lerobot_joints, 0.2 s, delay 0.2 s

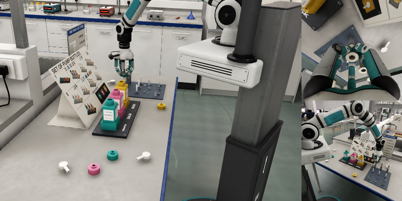R joints 5 60 80 0 40 50, 674 -55 113, -1 0 -100, 57 -82 0, 14, tips 0 -14 146, 14 -4 146, 10 12 146, -9 13 146, -14 -4 146. Torso joints 868. Base. Camera -357 1007 633, 56 -71 -42, -77 -63 4
{"j1.pos": 5.1, "j2.pos": 60.3, "j3.pos": 79.7, "j4.pos": -0.3, "j5.pos": 40.2, "j6.pos": 50.4, "grip.pos": 9, "thumb_x.pos": 0.0, "thumb_y.pos": -13.6, "thumb_z.pos": 146.1, "index_x.pos": 13.7, "index_y.pos": -4.1, "index_z.pos": 145.6, "middle_x.pos": 9.7, "middle_y.pos": 12.1, "middle_z.pos": 146.4, "ring_x.pos": -9.5, "ring_y.pos": 12.6, "ring_z.pos": 146.1, "little_x.pos": -13.8, "little_y.pos": -4.1, "little_z.pos": 145.6, "t1.pos": 868.4, "forward.pos": 0.0, "left.pos": 0.0, "turn_left.pos": 0.0}

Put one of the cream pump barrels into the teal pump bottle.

{"j1.pos": 5.2, "j2.pos": 54.7, "j3.pos": 82.1, "j4.pos": -0.3, "j5.pos": 43.4, "j6.pos": 50.4, "grip.pos": 6, "thumb_x.pos": 0.0, "thumb_y.pos": 8.2, "thumb_z.pos": 131.2, "index_x.pos": -14.2, "index_y.pos": 4.7, "index_z.pos": 124.7, "middle_x.pos": -10.1, "middle_y.pos": -13.0, "middle_z.pos": 123.4, "ring_x.pos": 8.6, "ring_y.pos": -11.3, "ring_z.pos": 124.1, "little_x.pos": 14.1, "little_y.pos": 4.0, "little_z.pos": 124.6, "t1.pos": 868.5, "forward.pos": -0.1, "left.pos": 0.1, "turn_left.pos": 0.0}
